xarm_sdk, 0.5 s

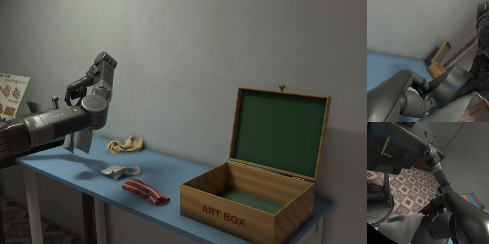R 484 -33 288, -10 10 -99, -70 70 14, 0, tips 18 47 121, 23 59 125, 6 56 124, -10 43 56, -22 42 51. L 511 -7 190, -52 -84 -14, -85 52 0, 0, tips 17 -44 122, 24 -57 125, 6 -52 123, -10 -43 56, -22 -42 51. Base. Camera -424 -1361 615, 75 62 -25, 64 -77 -1
right.set_servo_cartesian([484.1, -33.2, 288.0, 172.0, 0.1, -134.9])
right.set_gripper_position(0)
right.move_thumb(17.5, 46.7, 120.9)
right.move_index(23.4, 59.2, 124.6)
right.move_middle(6.3, 56.4, 123.9)
right.move_ring(-9.9, 42.5, 56.0)
right.move_little(-21.8, 41.9, 51.2)
left.set_servo_cartesian([511.3, -7.2, 189.6, 179.8, -81.9, -121.4])
left.set_gripper_position(0)
left.move_thumb(17.4, -43.6, 122.4)
left.move_index(24.2, -56.9, 125.2)
left.move_middle(5.6, -51.7, 123.5)
left.move_ring(-10.0, -43.3, 55.8)
left.move_little(-21.8, -41.7, 51.0)
base.move(0.0, 0.0, 0.0)

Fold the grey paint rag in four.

right.set_servo_cartesian([485.0, -33.6, 287.4, 172.0, 0.0, -136.3])
right.move_thumb(17.3, 56.7, 116.7)
right.move_index(22.5, 50.5, 121.5)
right.move_middle(5.9, 50.0, 120.7)
right.move_ring(-10.2, 42.2, 56.2)
right.move_little(-21.2, 41.2, 51.5)
left.set_servo_cartesian([512.9, 0.7, 195.8, 180.0, -80.7, -121.2])
left.move_thumb(17.2, -57.7, 116.0)
left.move_index(21.8, -45.8, 121.1)
left.move_middle(5.4, -46.6, 120.8)
left.move_ring(-10.1, -43.5, 55.6)
left.move_little(-21.3, -41.0, 51.2)
